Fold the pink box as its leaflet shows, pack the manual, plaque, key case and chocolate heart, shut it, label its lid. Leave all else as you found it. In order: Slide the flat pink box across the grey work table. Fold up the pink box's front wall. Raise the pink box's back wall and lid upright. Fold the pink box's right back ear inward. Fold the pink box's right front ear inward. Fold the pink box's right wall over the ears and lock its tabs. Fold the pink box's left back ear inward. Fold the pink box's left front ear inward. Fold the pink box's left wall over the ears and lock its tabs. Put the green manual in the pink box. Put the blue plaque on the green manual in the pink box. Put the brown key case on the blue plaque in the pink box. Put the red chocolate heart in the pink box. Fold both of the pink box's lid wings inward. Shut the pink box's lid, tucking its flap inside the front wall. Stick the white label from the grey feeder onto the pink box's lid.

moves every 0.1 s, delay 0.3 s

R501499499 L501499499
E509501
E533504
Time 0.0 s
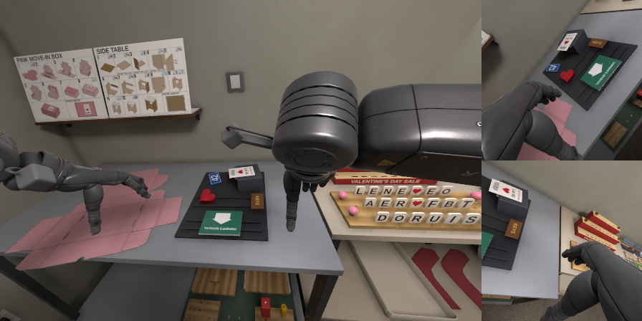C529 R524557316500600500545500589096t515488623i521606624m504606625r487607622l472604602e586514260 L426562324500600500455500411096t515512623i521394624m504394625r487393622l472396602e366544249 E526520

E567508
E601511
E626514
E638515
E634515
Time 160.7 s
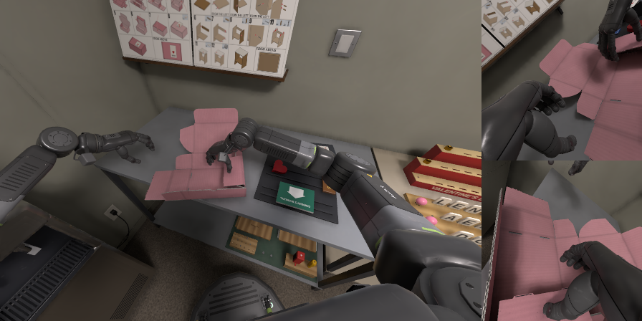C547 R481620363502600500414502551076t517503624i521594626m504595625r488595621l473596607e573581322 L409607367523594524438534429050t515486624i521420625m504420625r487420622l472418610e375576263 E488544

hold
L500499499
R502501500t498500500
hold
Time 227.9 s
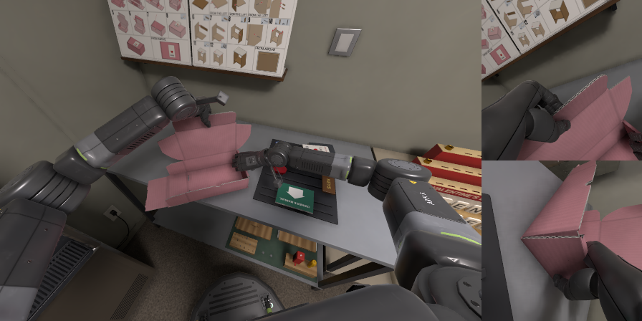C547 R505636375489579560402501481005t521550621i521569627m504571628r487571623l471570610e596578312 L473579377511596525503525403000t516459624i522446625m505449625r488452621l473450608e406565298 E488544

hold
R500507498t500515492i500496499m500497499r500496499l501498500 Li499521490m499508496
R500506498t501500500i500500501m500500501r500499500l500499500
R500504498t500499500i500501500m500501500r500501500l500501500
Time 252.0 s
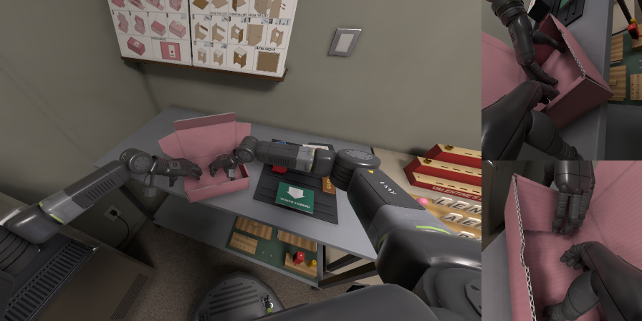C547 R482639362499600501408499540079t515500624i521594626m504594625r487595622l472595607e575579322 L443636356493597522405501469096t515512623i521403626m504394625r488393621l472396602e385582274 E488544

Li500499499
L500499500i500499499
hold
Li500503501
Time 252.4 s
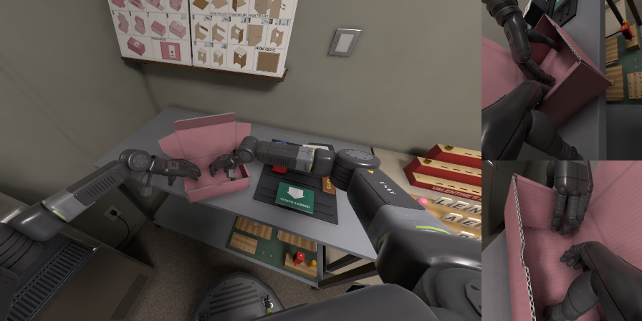C547 R482639362499600501408499540080t515500624i521594626m504594625r487595622l472595607e575579322 L442637357494597523404500472096t515512623i520405627m504394625r488393621l472396602e385583274 E488544

hold
Lt502489502i500499500m500511501r500508501l501509505
Lt503483502m500517501r499517503l498511506
Lt504469503m499517501r497517503l496515506
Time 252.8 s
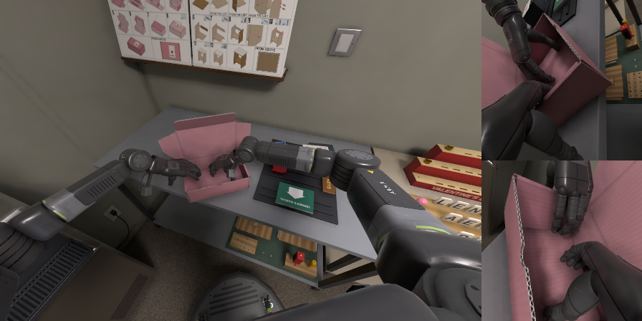C547 R482639362499600501408499540080t515500624i521594626m504594625r487595622l472595607e575579322 L442637357493597523404500472096t515512623i521402626m504394625r488393621l472396602e385582274 E488544

Lt504464500i500499500m499506500r498517501l497515505
Lt504464497i501506501m500507499r500517500l497511503
Lt504467493i501517502m501515499r501516499l497504501
Lt504473492i501517502m500512501r501516498l495496499
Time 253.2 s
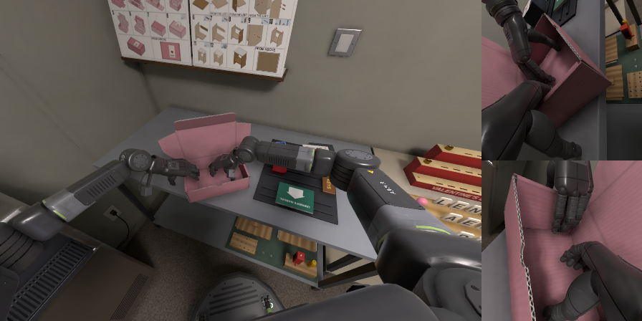C547 R482639362499600501408499540080t515500624i521594626m504594625r487595622l472595607e575579322 L442637357493597523404500472071t518490626i521401626m504407627r486409624l469411609e385583274 E488544

Li500517501m500510501r501516498l495495499
Lt501485494i500517499m499510501r501516497
Lt501477489i500517499m499511501r501516497
Lt500472486
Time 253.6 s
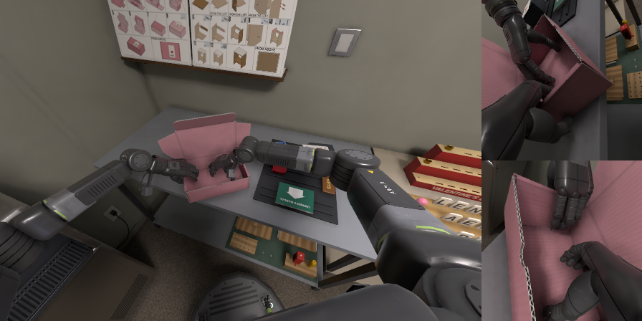C547 R481639362499600501408499540079t515500624i521594626m505594625r487595622l472595607e574579322 L443637357493597523404500472025t522455621i522414628m504416627r486419624l466419612e385583274 E488544

Lt499472485i500512499
Lt498472484
Lt497474484i500507499m500506499r501511498
hold
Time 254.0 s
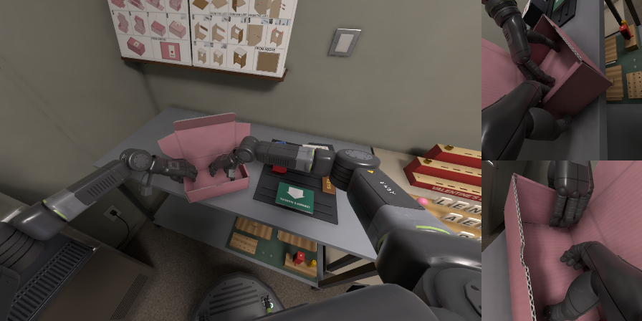C547 R482639362499600501408499540079t515500624i521594626m504594625r487595622l472595607e575579322 L442637357493597523404500472013t522450621i522422628m503423628r486425623l464415611e385582274 E488544

hold
L504498500506499501500
L504499500512499503500
L505499499515499504500t495498497
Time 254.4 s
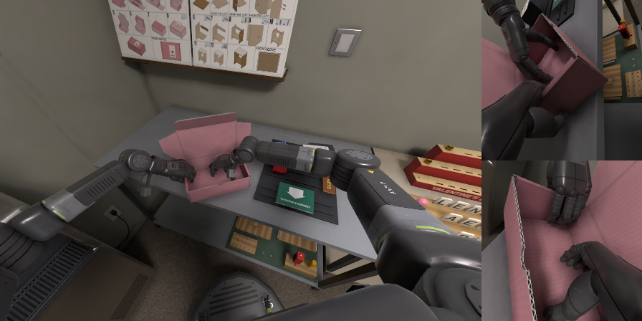C547 R482639363499600501408499540080t514499624i521594626m504593625r487595622l472595607e575579322 L442637356493597523404500473005t520445619i522426627m502425628r485427623l463415611e385582274 E488544

L505499499516499504500t495498495m500506499
L506500499517499504500t494500495m500508499
L504500499517499505500t495496494i500506499r501509497
L503501498516499505500t498488493i500507499m500506500r501510497
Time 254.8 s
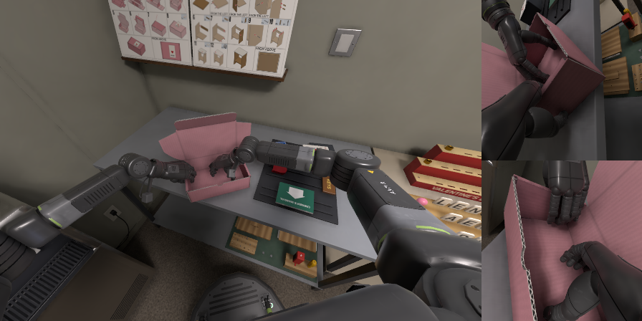C547 R482639363499600501409499540080t514500624i521594626m504594625r487595622l472595607e575579322 L442637356489593536404499472006t519446619i522426627m502426628r485427623l463415611e382584269 E488544

L503503497515499505500t500481491i500508498m500507499r501511497
L503505496511500504500
Lt499491497
Lt500484495m500507499
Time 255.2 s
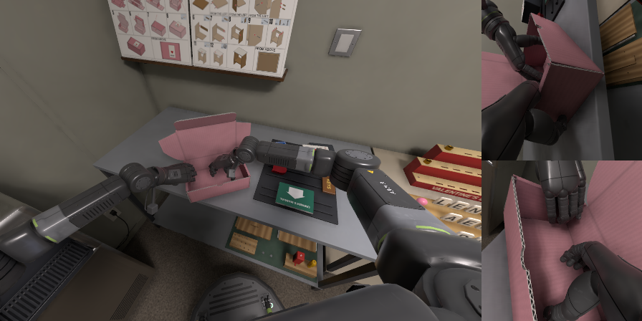C547 R482639362499600501408499540080t514500624i521594626m504594625r487595622l472595607e575579322 L443636357484583554404501471005t515451618i522431626m502430629r486431622l463415611e381586264 E488544

Lt501480492m500508498
Lt501477490m500508499
Lt503471483m501509498
L502506498t501485493i500503499m501505499r501505499
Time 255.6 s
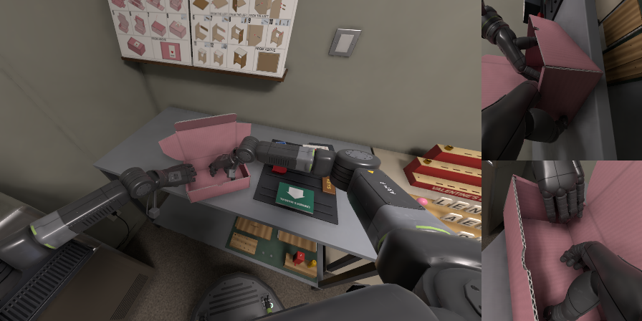C547 R482639362499600501408499540080t514499624i521594626m504594625r487595622l472595607e575579322 L443636357484581557404501471005t516452621i523432626m502432629r486432622l463415611e380586264 E488544

L502505498t500501500i500501500m500500499r500501500
L503504498t500502500i500500499m500500499r500500499l500499500
L502502498t499503500i500499500m500499499r500499499l500498499
L502501499502500502500t499502500i500498500m500498500r500498499l499497499
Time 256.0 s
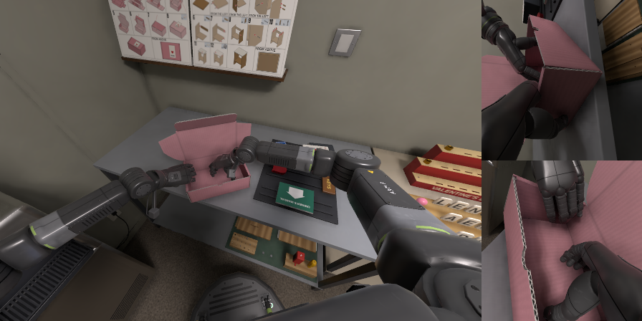C547 R482639363499600501408499540080t514499624i521594626m504593625r487595622l472595607e575579322 L443636357483580558404501471005t516450622i523431626m502431630r486431623l463415611e380586264 E488544

L503499500498500500500t499502499i500497500m500497499r500497500l499496499
L505498501494500499500t499516501i499493500m501495498r500493500l503492497
L505497502493500498500t499528501i499489499m502493497r501489500l503489496
L505496503492500498500t500527502i499492500m502496498r501492499l506490496
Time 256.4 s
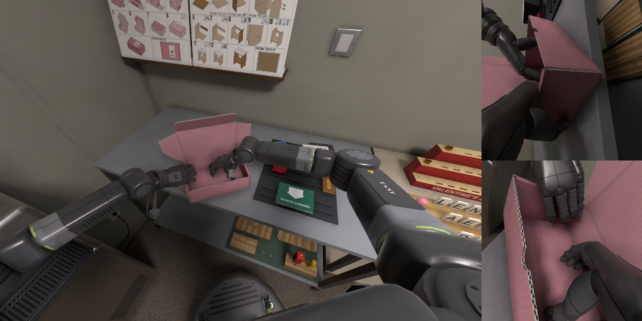C547 R482639362499600501408499540080t514500624i521594626m504594625r487595622l472595607e575579322 L443635357483580558404501471010t516455622i523429626m502429629r486429622l464415611e380586264 E488544

L505496503491499498500t500514501i499498499m501499498r501498499
L504495502493500498500i499503500m501502499r501503500l504494497
Li499504500r501504500
Li500504500r500504500l502499499
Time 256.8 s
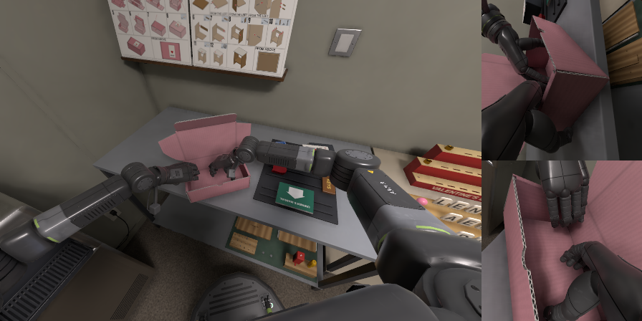C547 R482639362499600501408499540080t514500624i521594626m504594625r487595622l472595607e575579322 L445635357485586549404500471044t515480624i522419626m503423626r487420622l469405607e382584268 E488544

Li500503500l501500500
Ll500501500
Ll500501500
Ll500502501
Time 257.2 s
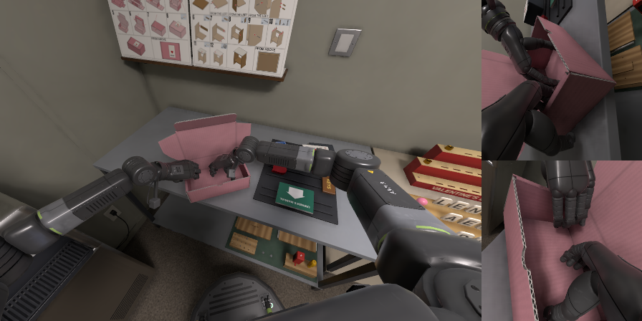C547 R482639362499600501408499540080t514500624i521594626m504594625r487595622l472595607e575579322 L446634357486588545404500471042t515481624i521424625m504425625r487424622l472404607e382584269 E488544

Ll500503501
L501499498l500503501
Ll500504502
Ll500504501
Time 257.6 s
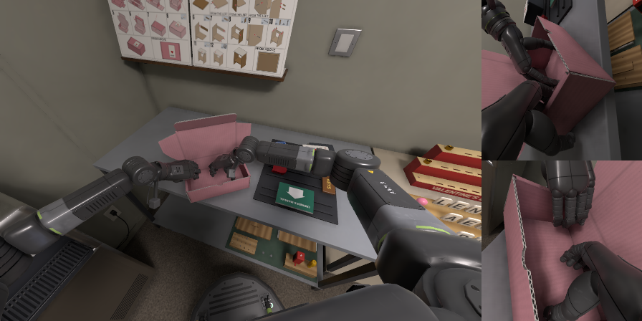C547 R482639362499600501408499540080t514500624i521594626m504594625r487595622l472595607e575579322 L446634357486588545404500471041t515481624i521425625m504425625r487425621l472405607e382584269 E488544

Ll500505501
Ll500502500
R502503498 Ll500503500
R503488499499498499500 Ll500504500
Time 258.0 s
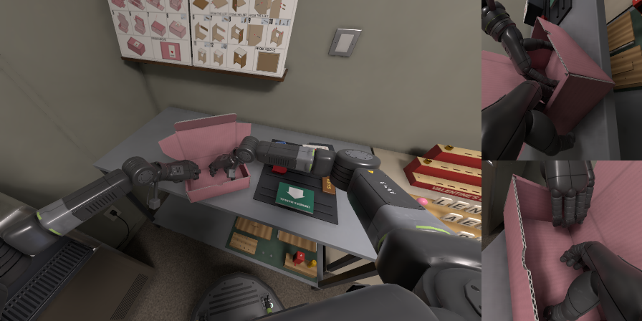C547 R482639362499600501408499540080t514500624i521594626m504594625r487595622l472595607e575579322 L446634357486588545404500471041t515481624i521425625m504425625r487425621l472412609e382584269 E488544

R503470499499496499500 L500499500l500505500
R503455500500490500500t500499500 Ll500505500
R504453500500484500500 Ll500505500
R509457501500481500500 Ll500505500
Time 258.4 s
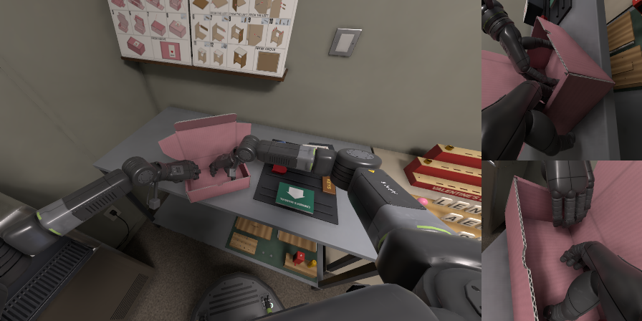C547 R483634362500600500408500538079t515500624i521594626m504594625r487595622l472595607e576576322 L446634357486588545404500471041t515481624i521425625m504425625r487425621l472417609e382584269 E488544

R515463504499481500500
R528476508499482500500
R540488513499483500500
R548497515500483500500
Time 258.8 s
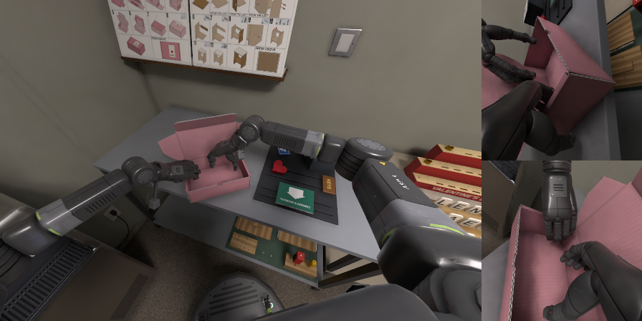C547 R486618363500600500401500516080t515499624i521594626m504594626r487595622l472595607e578570323 L446634357486588545404500471041t515481624i521425625m504425625r487425621l472422609e382584269 E488544

R549499514500484500500e515498495
R549501514500485500500e513497496
R546501514500486500500
R532506510500490499500
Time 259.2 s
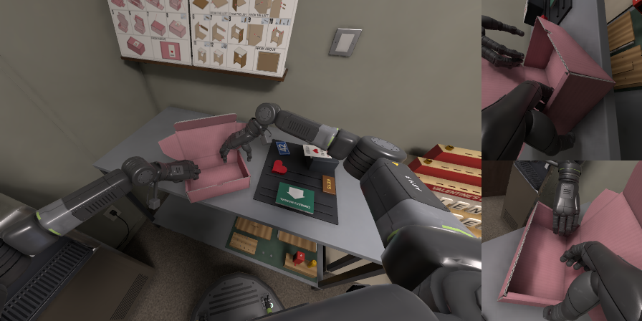C547 R502615368500600500400500493080t515499624i521594626m504594626r487595622l472595607e583569321 L446634357486588545404500471041t515481624i521425625m504425625r487425621l472423609e382584269 E488544

R516510504500494499500
R504514500
R500513499
R499508499
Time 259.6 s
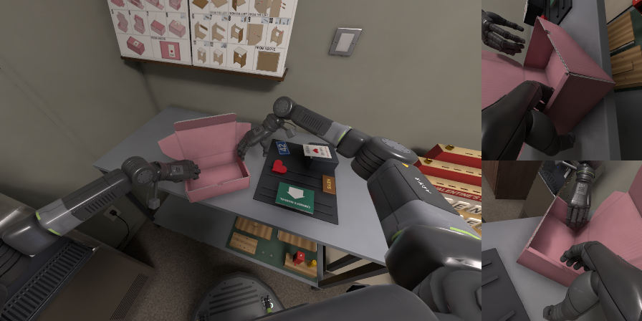C547 R515617372500600500402500479080t515499624i521594626m504594626r487595622l472595607e586569320 L446634357486588545404500471041t515481624i521425625m504425625r487425621l472423609e382584269 E488544

hold
R501507499
Rm499502501
hold
